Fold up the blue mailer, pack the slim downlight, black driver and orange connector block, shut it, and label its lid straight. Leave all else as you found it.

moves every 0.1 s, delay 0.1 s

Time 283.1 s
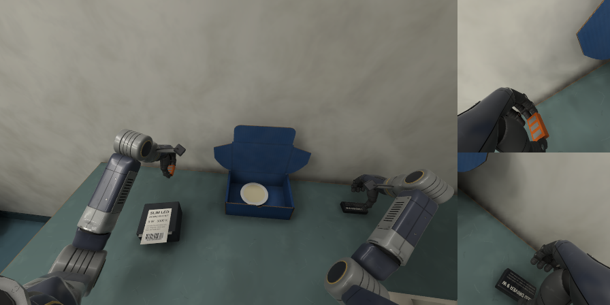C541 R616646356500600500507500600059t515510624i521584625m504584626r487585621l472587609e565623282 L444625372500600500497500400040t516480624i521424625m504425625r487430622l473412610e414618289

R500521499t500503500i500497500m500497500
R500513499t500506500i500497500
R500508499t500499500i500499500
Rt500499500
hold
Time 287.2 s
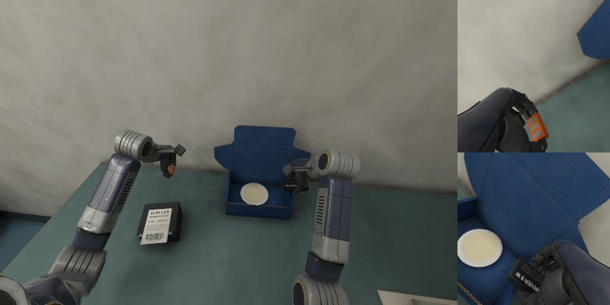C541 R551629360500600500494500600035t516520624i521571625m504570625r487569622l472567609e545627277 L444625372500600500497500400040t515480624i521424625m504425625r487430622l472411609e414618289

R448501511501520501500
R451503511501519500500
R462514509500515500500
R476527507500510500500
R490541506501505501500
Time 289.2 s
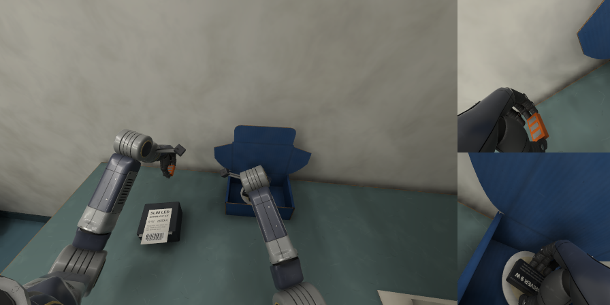C541 R521653369500600500534500594046t515515625i521576625m504576625r488577621l473578609e536628273 L444625372500600500497500400040t515480624i521424625m504425625r487430622l472411609e414618288

R500476497
R500468496e491493509
R500464496
R500467496
R501480497
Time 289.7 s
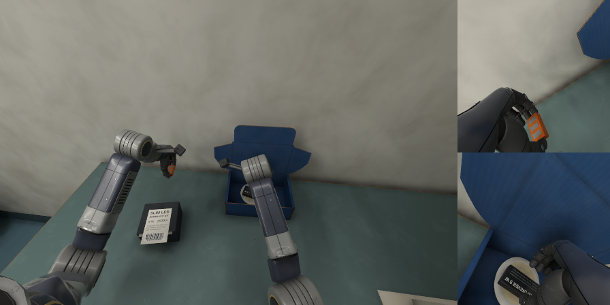C541 R521640368500600501534500594044t515517625i521576625m504576625r488577621l473579609e533625276 L444625372500600500497500400040t515480624i521424625m504425625r487430622l472411609e414618289

R501493498
hold
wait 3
R502500499
hold
hold
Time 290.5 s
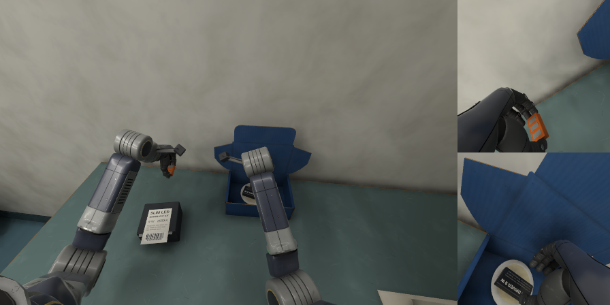C541 R521634367500600500534500594044t515517625i521576625m504576625r488577621l473579609e532624278 L444625372500600500497500400040t515480624i521424625m504425625r487430622l472411609e414618289

hold
R518490488 L523501494501502502500
R535482478500499500500t500496500i500504500m500504500r500504500l500504500 L546502489501504503500
R544485474502496500500t500490500i500510500m500510500r500510500l500511500 L556502487502505503500e515501510
R545491474505492499500m500510500 L555502487502504503500e515499511
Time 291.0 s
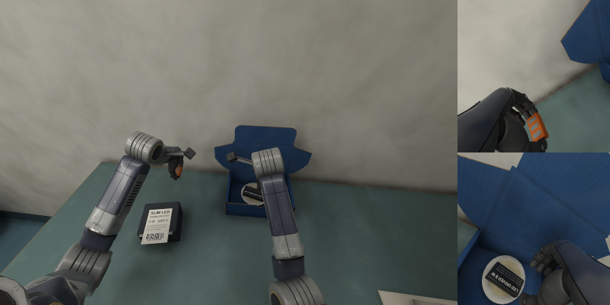C541 R527632364500600501534499594045t515517625i521577625m504577625r488577621l473579609e535626276 L451626371499600501495501400040t515480624i521424625m504425625r487430622l472411609e418619290

R545493474506490499500i500506500r500506500 L553502488502504503500e518498513
R544493474507490499500 L552502488502505503500e520497515
R544494475507490499500 L552503490503506504500e521495517
R544495475507489499500 L553503491503506505500
R545495475506489498500 L554502493503507505500
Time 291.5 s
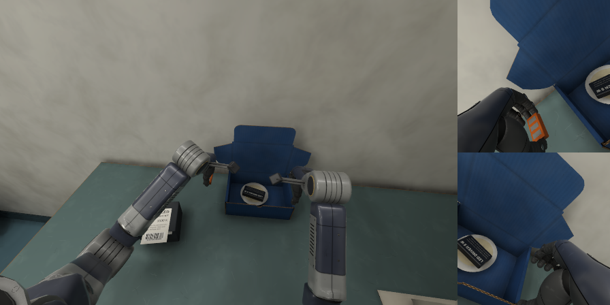C541 R553626350500599512516488598064t515507625i521586625m504587625r488587622l473590609e545633264 L482627365492599506485504401040t515480624i521424625m504425625r487430622l472411609e427617298

R545494475506490498500 L554501494504508505500
R544494474507490499500 L553502494504508505500
R541495476507490499500 L553502494504508505500e532485517
R525496485504493499500 L553502495504508505500e534483515
L552502495503508504500e537483512
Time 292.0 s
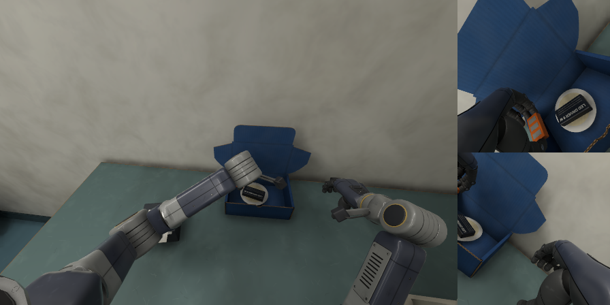C541 R578623337499597526497474597065t515507625i521586625m504587625r488587622l473589609e550636257 L512629363483597514470508405040t515480624i521424625m504425625r487430622l472411609e444611308

L552502494503508504500
L549505495504507504500
L538520496503505503500
L524537498
R499499499 L510547500
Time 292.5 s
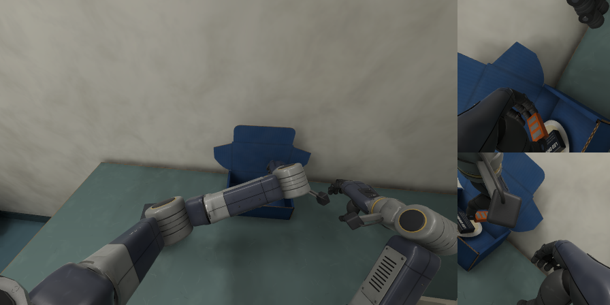C541 R579623336499597526494474596065t515507625i521586625m504587625r488587622l473589609e551636257 L538633361476595522457510410040t515480624i521424625m504425625r487430622l472411609e463604311

L501549500e499513491
L497538499e497509494
L497523499
L499512499500500500500
L499506499t499489498i500504500m500508498l500499500
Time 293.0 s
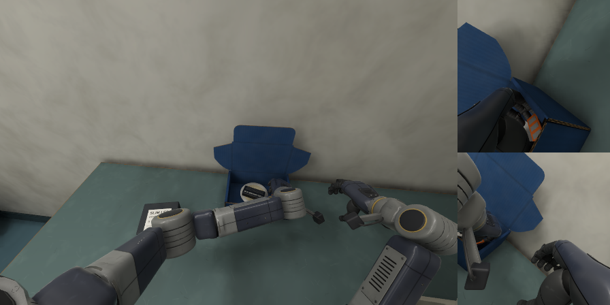C541 R579623336499597526494474596065t515507625i521586625m504587625r488587622l473589609e551636257 L541655361477595522457510410040t515480624i521424625m504425625r487430622l472411609e465609306

L499502499t500496500i500501500m500503500
Lt500501500i500499500m500499500r500499500
Lt500502500i500498500m500498500r500497500l500498499
Lt500503500i500497500m500498500r500496500
Ll501500500
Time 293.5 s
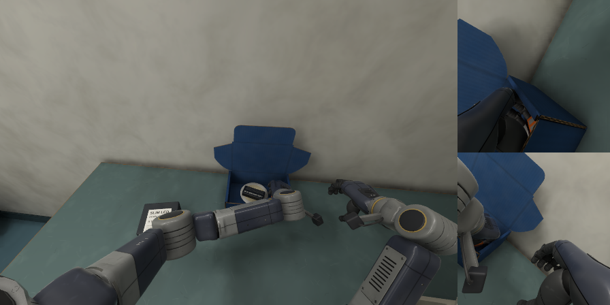C541 R579623336499597526494474596065t515507625i521586625m504587625r488587622l473589609e551636257 L541656361476595522457510410042t514481624i521423625m504423626r487430622l472411609e465610306

Lt501503500m500499499r500499500l500503501
Ll500505501
L499500499t501504501l500505501
L499495499t501504500l500505500
L499486499
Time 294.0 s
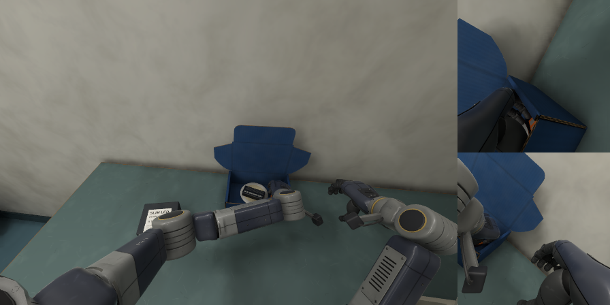C541 R579623336499597526494474596065t515507625i521586625m504587625r488587622l473589609e551636257 L541656361476595522457510410045t514481624i521421625m504421625r487426622l473414610e465610306

L499470500r500498500l500503500
L498456499i500501500r500494500l500502500
L493451499
L489455498e494487511
L491473499
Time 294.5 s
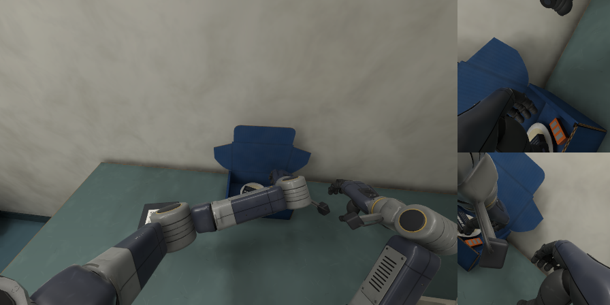C541 R579623336499597526494474596065t515507625i521586625m504587625r488587622l473589609e551636257 L540639361476595522457510410049t515485624i521421625m504421625r487422622l473419610e464606309

L496491499
hold
hold
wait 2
R498499499
L498499499
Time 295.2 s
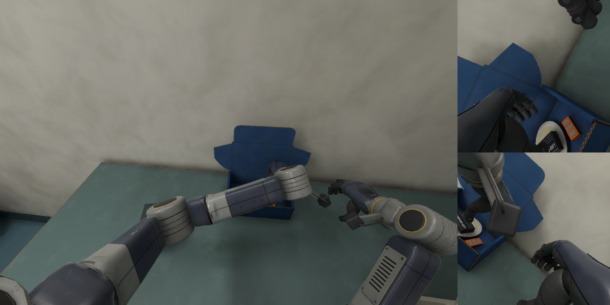C541 R579623336499597526494474596065t515507625i521586625m504587625r488587622l473589609e551636257 L538632361476595522457510410049t515485624i521421625m504421625r487421622l473419610e463604311

R498499499
hold
hold
hold
L484498497502512500500t500492500i500508500m500508500r500509500l500506499
L469497495505524500500t500488500i500512500m500511500r500512500l500509499
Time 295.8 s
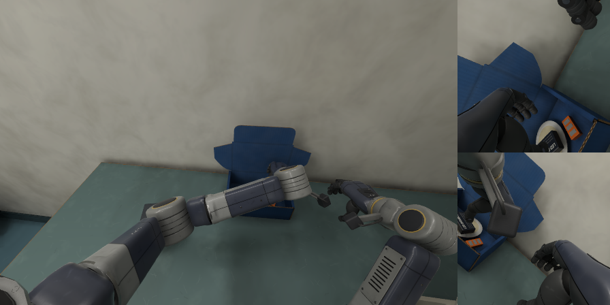C541 R579623336499597526494474596065t515507625i521586625m504587625r488587622l473589609e551636257 L538632361476595522457510410049t515485624i521421625m504421625r487421622l473419610e463604311

L461497494505528500500t500492500i500508500m500508500r500508500l500506500
L462497494505528501500t500492499i500504499m500501500r500504499l500505500e440514486
L463498495505527501500t500500501i500502500m500502500r500502500e442509483
L464498495505527500500t500499500m500503500r500502500l500503500e444505479
L464497495505528500500t500497500i500502500m500502500
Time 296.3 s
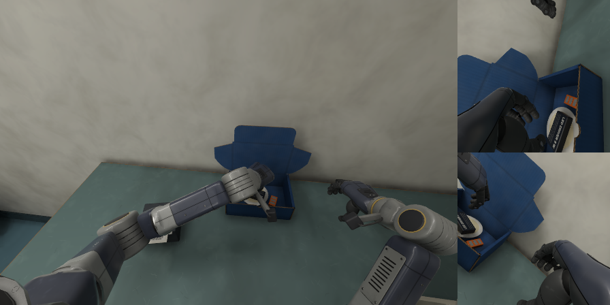C541 R579623336499597526494474596065t515507625i521586625m504587625r488587622l473589609e551636257 L520631359491591540419516443027t515474624i521432625m504430625r487432622l473429609e432613304

L463498495505528501500t501481494i500510497m501505498
L463505493505527501500t500495499i500503499m500501500
L464512491504527501500t501488496i500507498m500504499
L465516490504528501500t499510503i500494502m500498501
L468518491504526501500i500495502
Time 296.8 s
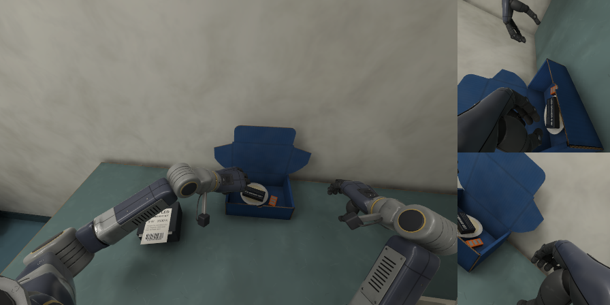C541 R579623336499597526494474596065t515507625i521586625m504587625r488587622l473589609e551636257 L501633356513587548402519493012t516464622i521439624m504435624r487433622l473431609e405609292

L483520499503516500500m500498501
L499521508
L507520511
L506518511t500499500i500502500m500502500r500502500l500502500
L504515513501499502500t501494499i500504499m500501500
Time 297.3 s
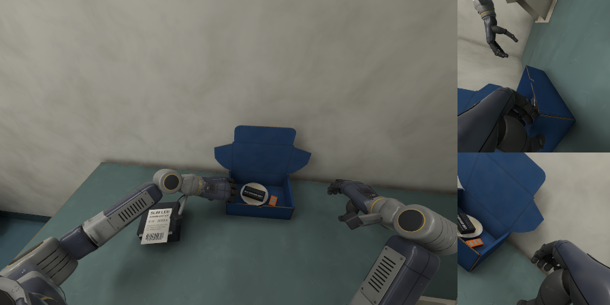C541 R579623336499597526494474596065t515507625i521586625m504587625r488587622l473589609e551636257 L495642356525584547403519518024t515472624i521434626m504433625r487433622l473431609e402610287

L503512517503499503500t500499500i500501500m500502500
L502511519504498503500t501492499i500505499
L502511518504498502500t500500501i500502500m500503500r500504500l500503500
L502507511t500498500i500504500m500505500r500506500l500505500
Lt499498500i500503500l500505500
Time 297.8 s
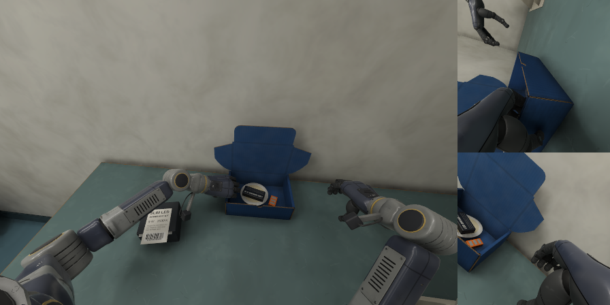C541 R579623336499597526494474596065t515507625i521586625m504587625r488587622l473589609e551636257 L496651366520583552402514517014t516466624i521439625m504436625r487436622l472433609e407611292

Lt500497500i500504500m500505500r500506500l500505500
Li500504500m500505500r500506500l500505500
Lt500497500i500504500m500505500r500506500l500505500
R500500500 Lt500501500i500505500m500505500r500501499l500506500
Lt501494498i500502499m500501499r500503499l500505500
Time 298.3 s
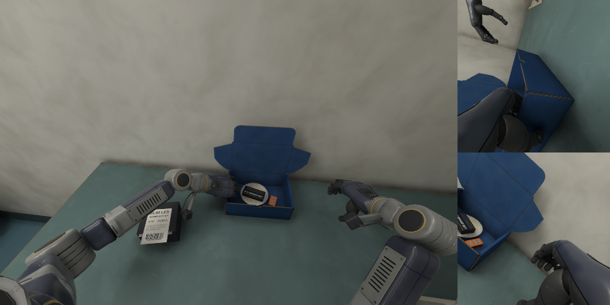C541 R579623336499597526494474596065t515507625i521586625m504587625r488587622l473589609e551636257 L497651367520583552402514517008t515466625i521443625m504443625r487444623l472441609e408611292

Lt502480492i500508496m500504497r501504498l501502499
Lt504467485i499514493m501506496l501503499
Lt505464483i499516493m501508496r501505498
Lt504466483l501503499
hold
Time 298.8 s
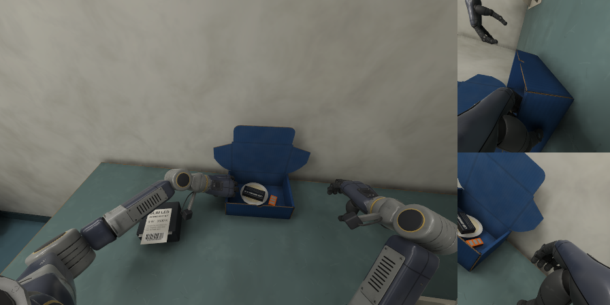C541 R579623336499597526494474596065t515507625i521586625m504587625r488587622l473589609e551636257 L497651367520583552402513517004t516464624i522445625m505445625r487445622l472443610e408611292

Lt504467484i498517492l501504499
Ll501503499
L500501499
L500503499
hold
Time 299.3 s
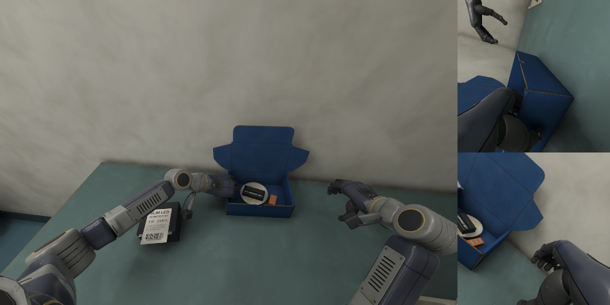C541 R579623336499597526494474596065t515507625i521586625m504587625r488587622l473589609e551636257 L497651367520583552402513517003t517464624i526445625m505445625r488445622l473444609e408611292

hold
hold
B497500500
Li494517491 B489501500
L499503497 B477502500
B464504500
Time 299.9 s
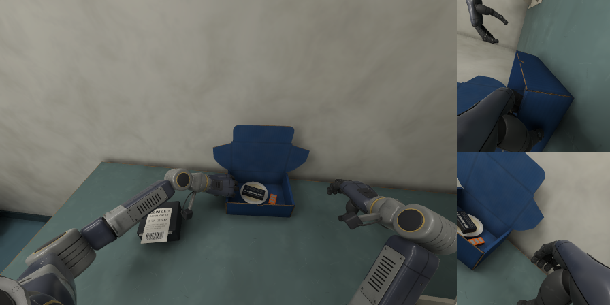C541 R579624336499597526494474596065t515507625i521586625m504587625r488587622l473589609e551636256 L496651367520583553402513516003t517464624i526446625m505445624r488445622l473444609e407611291

Li492519491l501502499 B454505500
B446505500
B441506500
L501501498500500500500t505469484i499520491r501505498l502501499 B438506500
B438506500
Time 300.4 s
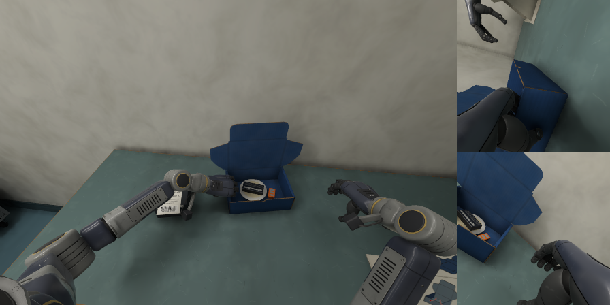C541 R579623336499597526494474596065t515507625i521586625m504587625r488587622l473589609e550636253 L496652367520583552402513516003t515462623i519443625m505445625r487446622l473445609e407611288

B439506500
Li497522489l500499500 B443506500
B450505500
R500500500 B459504500
Li500520491l499499500 B469503500
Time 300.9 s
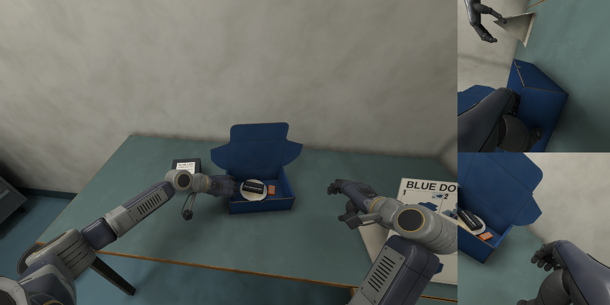C541 R579623337499596526494474596065t515507625i521586625m504587625r488587622l473589609e551636258 L497652368519583553402513516003t515462623i519443625m505445625r488446621l474444608e408611293

B481502500
B493500500
Lt502468484i491522488
hold
hold
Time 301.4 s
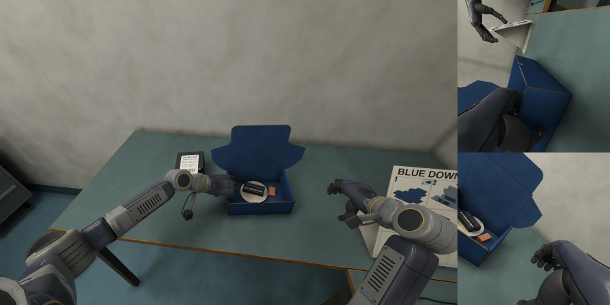C541 R579623337499597526494474596065t515507625i521586625m504587625r488587622l473589609e551636258 L497651368520583553402513516003t518463624i527445625m505445624r488446621l473443608e408611293

Li496521490
hold
hold
Li499520490
hold
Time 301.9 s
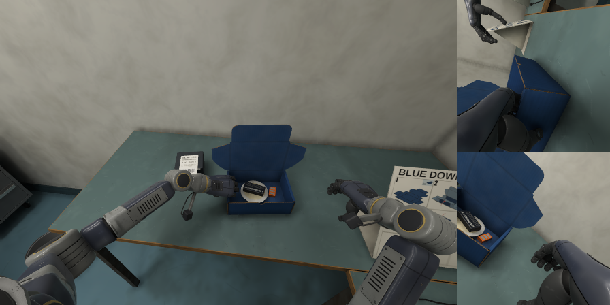C541 R579623336499597526494474596065t515507625i521586625m504587625r488587622l473589609e551636257 L497652367520583552402513516003t515463623i519444625m505445625r488446622l473443608e408611292

hold
L500499499i501519491e504506497
Le512516491
Li502518492e518522488
Le520522487
Le522520488
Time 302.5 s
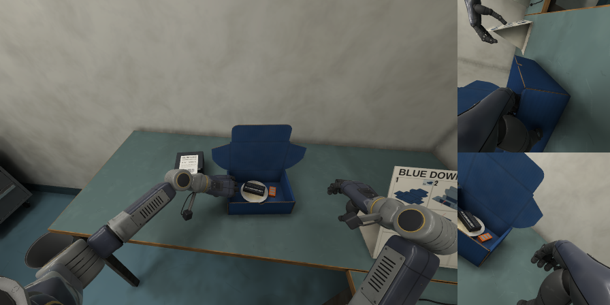C541 R579623336499597526494474596065t515507625i521586625m504587625r488587622l473589609e551636257 L497651367520583552402513516003t515463623i519444625m505445625r488445622l473443608e412616289

Li500519491e522518489
L500500499e522516490
Le523514491
Le523512492
Le521510493
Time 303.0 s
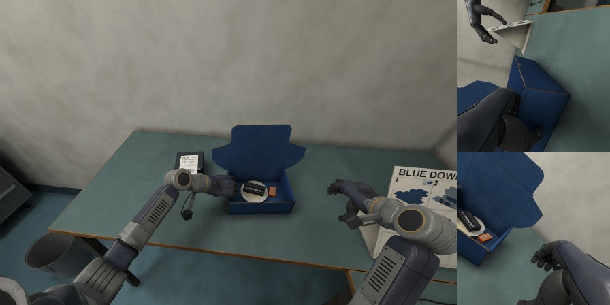C541 R579623336499597526494474596065t515507625i521586625m504587625r488587622l473589609e551636257 L496652367520583552402513517003t516463623i519444625m505445625r488445622l473443608e424626283

Le515506496
hold
Lt503469485
hold
hold
R487481504505500501500t500506500i500493500m500493500r500493500l500495500 L500501499t503471486
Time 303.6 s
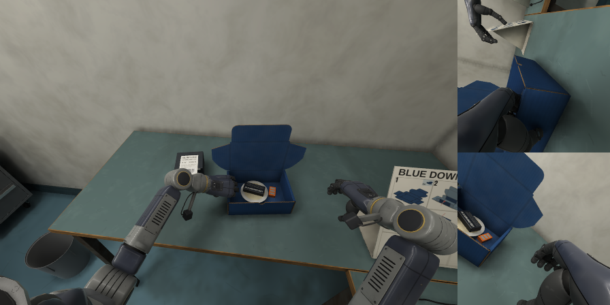C541 R579624336499597526494474596065t515507625i521586625m504587625r488587622l473589609e551636257 L496652367520583552402513516003t516463623i519444625m505445625r488445622l473443608e430629281

R474461510510500502500t500511500i500488500m500488500r500488500l500489500 L500502499t502472487i501518492l499499501
R469454512512500502500t500511500i500488500m500488500r500488500 Lt502473488i501517493m500507497r500504498
R469457513512499502500t500510500i500488500m500488500r500488500 Lt502474489
R470465521512499502500t500510500i500495500m500494500r500495500l499493499 Lt501475489l500501500
R471473531510500502500t499503500i500495500m500494500r500495500l500496500 L500502499
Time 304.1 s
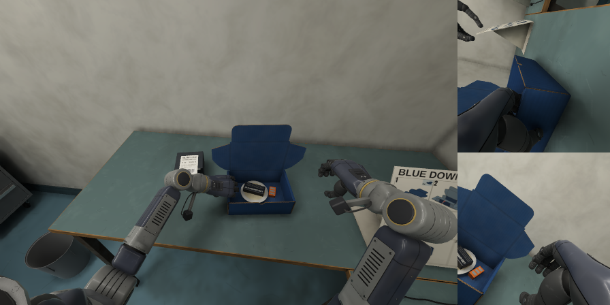C541 R565603344495590544495456590037t516520625i521571625m504572626r488572622l473578609e550634263 L497652367520583553402513516004t516463623i522444625m504444625r487445622l472442609e430629281

R471478538509500502500t499504500i500497500r500497500l500495500 Lt501476489l500502500
R471481541509500502500t500503499l500496500 Lt501476490
R471483542509500501500t501513497i500493499m500496499
R471483543509500501500t500502500i500499500m500499500 Ll501502499
R471482543509500502500i500501500
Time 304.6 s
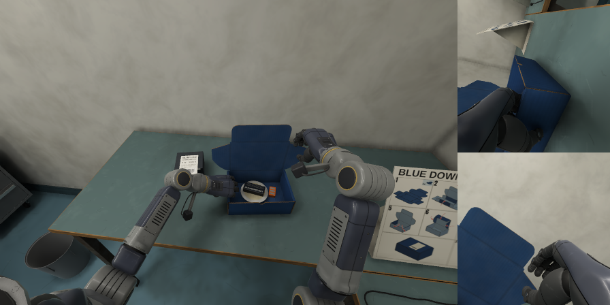C541 R549592366493581558496442581020t516530623i521565625m504566625r488568622l472570609e545630273 L497652367520583553402513516004t516463624i522444625m504445625r487445622l472443609e430629281

R473484543509500502500m500502500
R481489546507500501500
R490496547t500499500e492484523 Lt501476490i498516493l500500501
R497508530e496492510
R500517509501500500500e500504494
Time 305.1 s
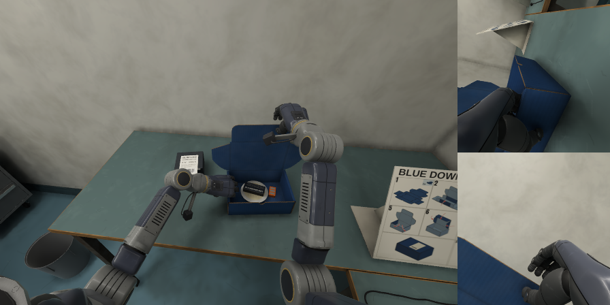C541 R538586389491575566498434575026t515527625i521567625m504568625r488568622l472570609e540622284 L497651367520583553402513516004t516463624i522444625m504445625r487445622l473444609e430629281

R502517500 Ll501503499
R502512498501500500500t500501500i500496500m500496500r500496500l500496500
R501505497504500500500i500495500m500495500r500495500l500495500
R501500495508500500500i500495500m500492500r500495500l500495500
R500499493512500500500i500495500m500495500r500495500l500495500
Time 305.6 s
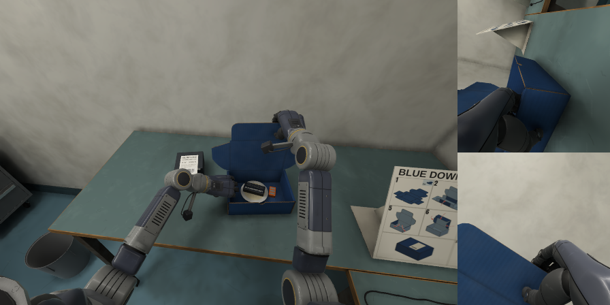C541 R538592391491571569497430572022t515527625i521563625m504564625r488564622l472566609e540625280 L497652367520583553402513516004t516463624i521444625m504445625r487445622l473445609e430629280

R500499493515500500500i500495500m500495500r500495500l500495500
R500500492516500501500i500495500m500495500r500495500l500499500
R500502491516500501500i500501500m500495500r500495500
R500503488515500500500m500495500r500495500
R501505486514500500500m500495500r500495500
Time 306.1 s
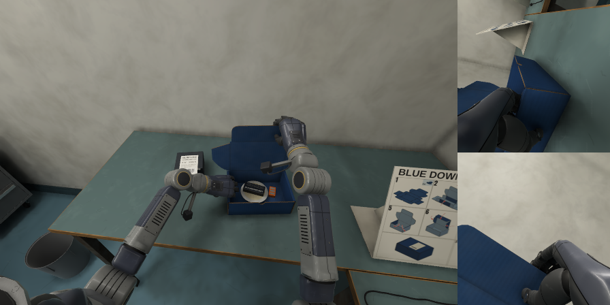C541 R538592388490552585498415552018t515525625i521561626m504556625r488557622l472564610e544632268 L497652367520583553402513516004t516463624i521444625m504445625r487445622l473445609e430629281

R501507483510500501500t501508499i500494499m500499500r500499499l501498500
R501510481506500501500t502519495i499488497m500498498r500496498
R501514482t503528490i499484494m500495496r501495498l501497499
R500519485t503528489i499482493m501494496r501496498l500496499
R500523488t502523491i499482493m501494497r501496498l500495499
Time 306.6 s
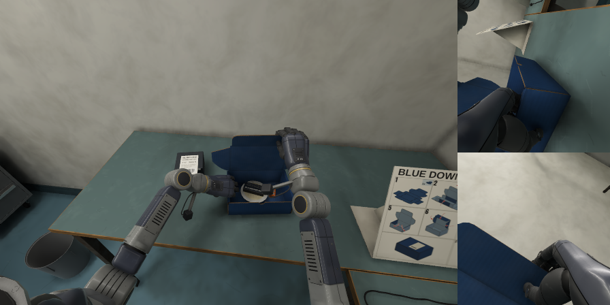C541 R539595378489537592499407537004t516536622i521558624m504552624r488554621l473563609e550636254 L497652368520583553402513516004t516463624i521444625m504445625r487445622l473445609e430629281

R500524491t501513495i499491497m501495498r500497499l500498500
R499526494498500500500t500501500i500499500m500497499r500498500l500501500
R499530497496500499500t500494502i500502500m500498499r500498500l500502500 Lt500477490r501503499
R499532500493500499500t499492502i500503500m499498498r500499499l500504500
R499527501492500500500t500496501i500501500m500495498r500497499l500501500
